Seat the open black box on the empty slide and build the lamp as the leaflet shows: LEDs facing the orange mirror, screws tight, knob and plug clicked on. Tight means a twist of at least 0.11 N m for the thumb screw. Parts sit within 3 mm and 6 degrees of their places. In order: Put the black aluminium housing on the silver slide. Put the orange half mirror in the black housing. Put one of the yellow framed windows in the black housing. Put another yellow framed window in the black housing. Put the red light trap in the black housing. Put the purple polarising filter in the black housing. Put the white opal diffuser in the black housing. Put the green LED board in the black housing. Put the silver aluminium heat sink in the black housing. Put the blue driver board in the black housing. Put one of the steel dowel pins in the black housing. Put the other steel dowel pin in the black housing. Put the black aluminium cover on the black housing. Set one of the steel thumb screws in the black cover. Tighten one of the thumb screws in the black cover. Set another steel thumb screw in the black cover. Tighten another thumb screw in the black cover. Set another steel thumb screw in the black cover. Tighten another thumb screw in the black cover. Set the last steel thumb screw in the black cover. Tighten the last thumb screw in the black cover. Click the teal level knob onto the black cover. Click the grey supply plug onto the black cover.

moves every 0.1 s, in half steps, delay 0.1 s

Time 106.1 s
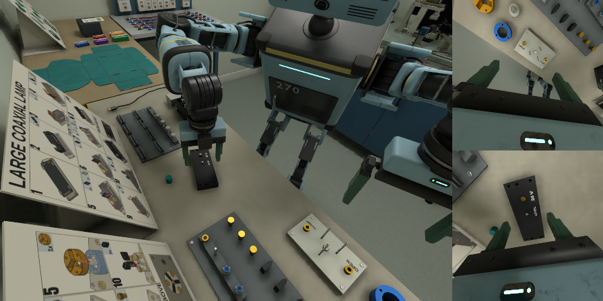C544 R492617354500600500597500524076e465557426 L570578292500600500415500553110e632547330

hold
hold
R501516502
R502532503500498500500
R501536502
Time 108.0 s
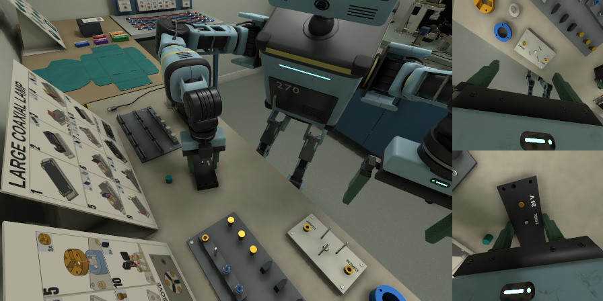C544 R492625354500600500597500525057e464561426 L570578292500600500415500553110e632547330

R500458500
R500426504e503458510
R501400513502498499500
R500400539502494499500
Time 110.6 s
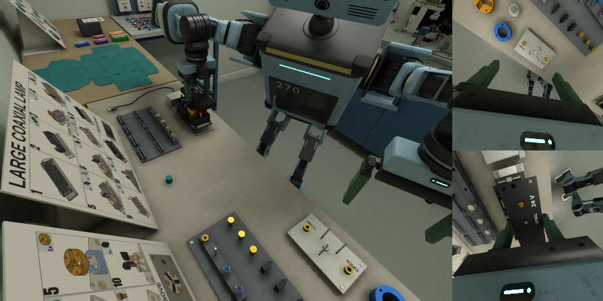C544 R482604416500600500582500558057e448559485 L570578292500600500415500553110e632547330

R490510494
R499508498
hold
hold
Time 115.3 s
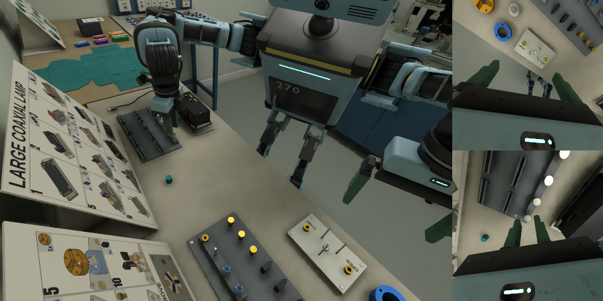C544 R467612381500600500526500597027e450559457 L570578292500600500415500553110e632547330

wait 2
R502512499
R502524499498500501500
R502528499
R500524500
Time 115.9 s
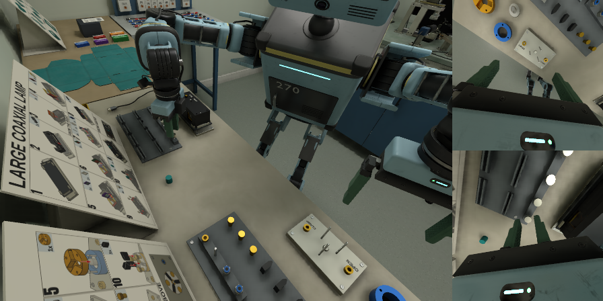C544 R467615381500600499526501597027e450560457 L570578292500600500415500553110e632547330

R500516500
R500512500500500500473
hold
hold
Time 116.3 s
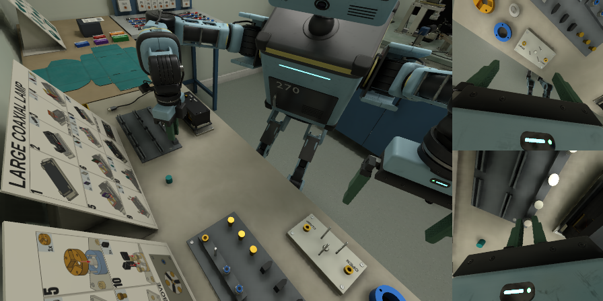C544 R467618381500600499526501597019e449562457 L570578292500600500415500553110e632547330

hold
R500496500
R500472500
R500440500
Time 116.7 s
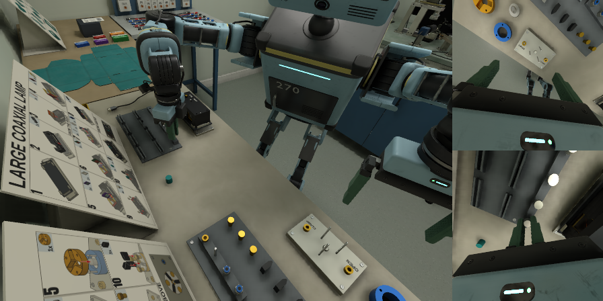C544 R467619381500600500526500597013e449562457 L570578292500600500415500553110e632547330

R503412501500494500500e508460498
R507402505500482500500e509458499
R515428514501452502500e506470506
R524466526503422501500e500490512
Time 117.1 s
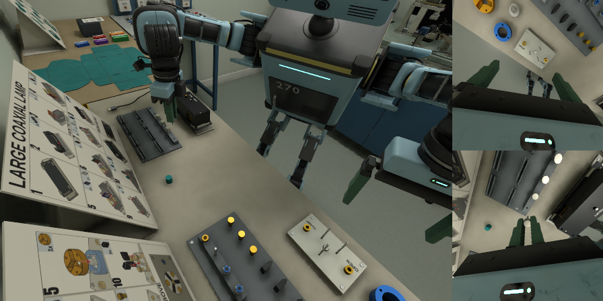C544 R468600382500600499516501599013e451555457 L570578292500600500415500553110e632547330

R530486529502404499500e496502516
R531492530502400499500e496504516
R531492530502398499500e496506516
R534492531502398499500e496506514
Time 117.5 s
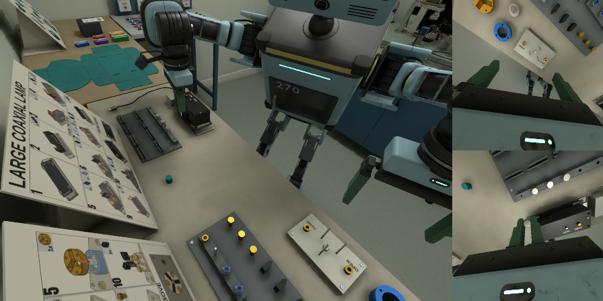C544 R474596388500600500448500585013e450554461 L570578292500600500415500553110e632547330

R534492531503398501500e496504514
R531494530501400502500e496504516
R528502528502406499500e496506514
R525512523502420499500
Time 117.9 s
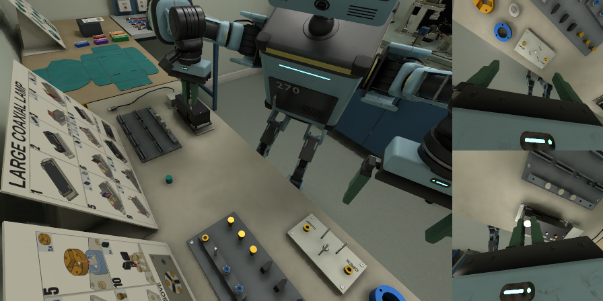C544 R481595395499600499404499526013e449555464 L570578292500600500415500553110e632547330

R515522514502452499500
R505524504
R500516500500498500500
hold
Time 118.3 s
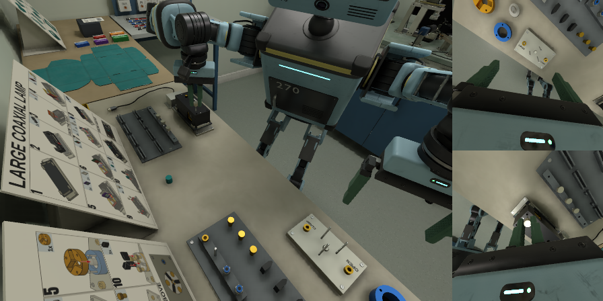C544 R484599398500600500400500497013e449558465 L570578292500600500415500553110e632547330

hold
hold
hold
R502504499501466497500
R502508499501438497500
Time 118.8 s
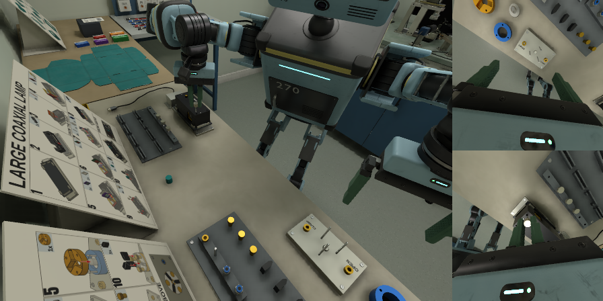C544 R484599397500600500400500494013e449558465 L570578292500600500415500553110e632547330

R500508500501452497500
hold
hold
hold
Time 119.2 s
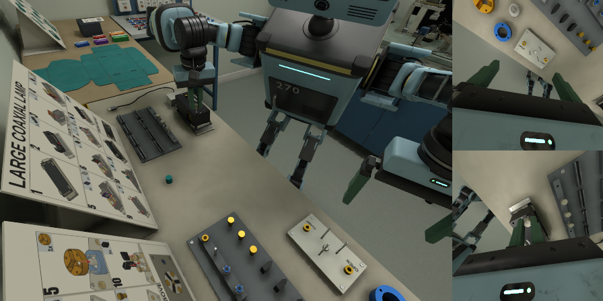C544 R484601397502600500406502467013e448560465 L570578292500600500415500553110e632547330

R502500499
R503502501498500501500
hold
hold
hold
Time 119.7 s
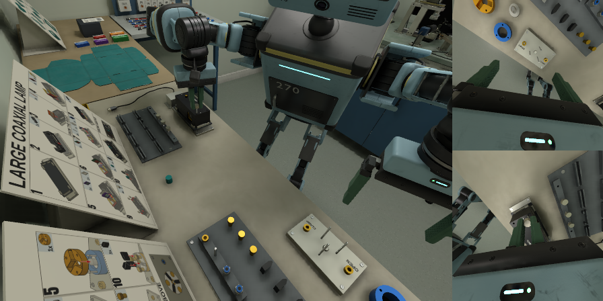C544 R484601398501600499406501467013e448560465 L570578292500600500415500553110e632547330

R499506498502500499500
R499512498
R500520500
R501522502
R498518501
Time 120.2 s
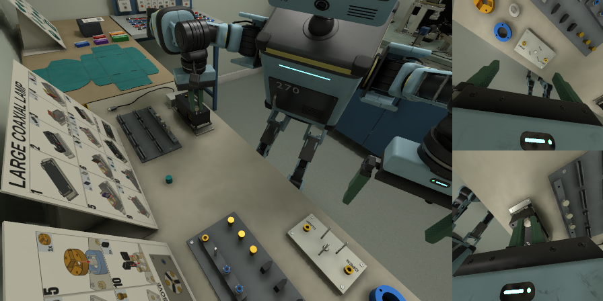C544 R484603397502600500406501467013e448562465 L570578292500600500415500553110e632547330

R500510500
hold
hold
hold
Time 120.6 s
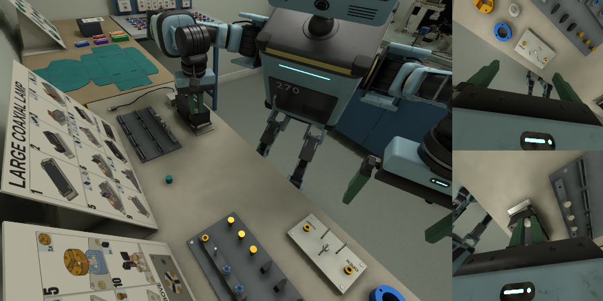C544 R484605397501600500406501467013e448563465 L570578292500600500415500553110e632547330

R503504501500548500500e501492502
R503504501500598500500
R503504501502620499500e503486501
R503504501502622499500
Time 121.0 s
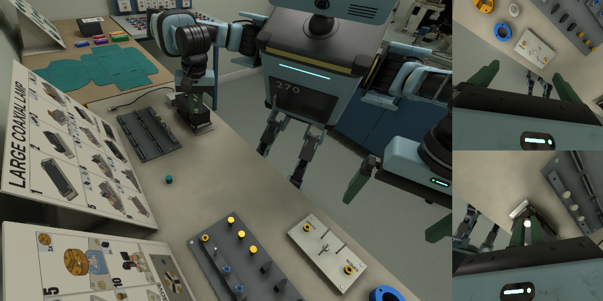C544 R484606397501600500400501501013e448561466 L570578292500600500415500553110e632547330

R503504501502622499500
R502504499502620499500e502492499
R502504499502620499500
R501504502501622502500
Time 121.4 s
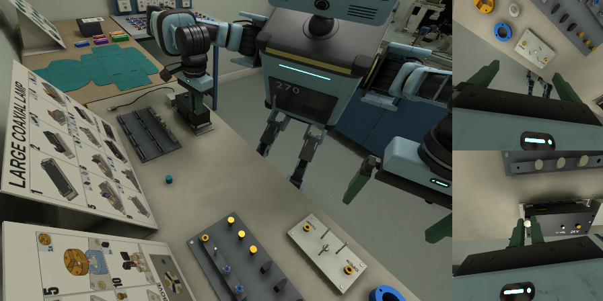C544 R484606397501600500438501579013e448559466 L570578292500600500415500553110e632547330

R501504502501622502500e503488501
R501504502502622499500
R501504502502622499500e502488503
R501504502500622500500
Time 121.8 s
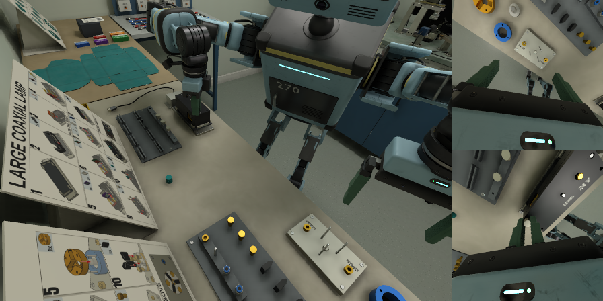C544 R484606397501600500523500597013e449557466 L570578292500600500415500553110e632547330

R501504502501620502500
R501504502502620499500e502488503
R501504502502622499500
R501504502502622499500
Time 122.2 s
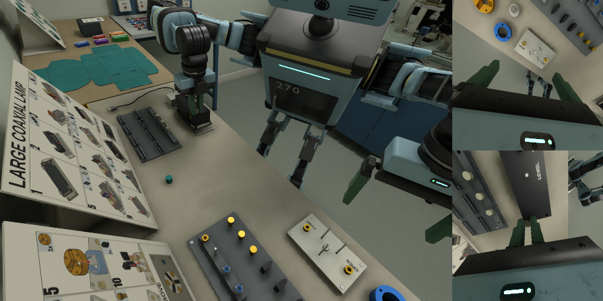C544 R484606397501600500590499543013e449555467 L570578292500600500415500553110e632547330

R501504502502622499500e504486500
R503504501503622501500
R503504501503622501500
R503504501502620499500e503490501
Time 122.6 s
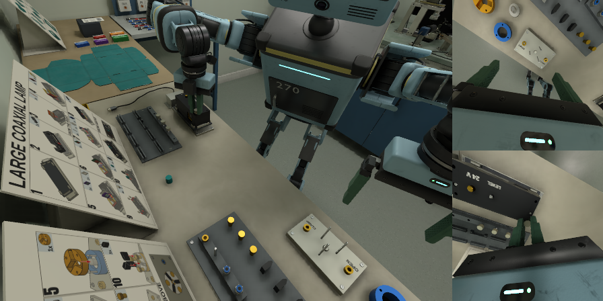C544 R484606397501600500594499467013e450552467 L570578292500600500415500553110e632547330

R503502501502620499500
R503502501502622499500
R503502501502622499500e504486500
R503502501502620499500
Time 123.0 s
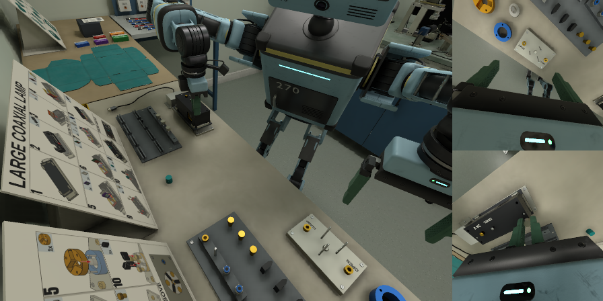C544 R484606397501600500522500403013e450550467 L570578292500600500415500553110e632547330

R503502501502620499500e505482501
R503502501502604499510
R503502501502522499508e495516496
R502502499500432500500
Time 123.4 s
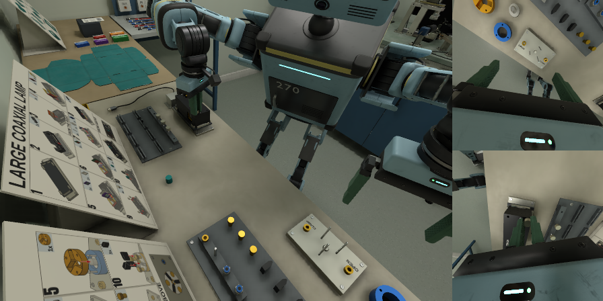C544 R484606397501600500442501419020e451547468 L570578292500600500415500553110e632547330

R498502501500388500500
R498500501500380500500
R500500500499380498500e498506501
R500500500499380498500
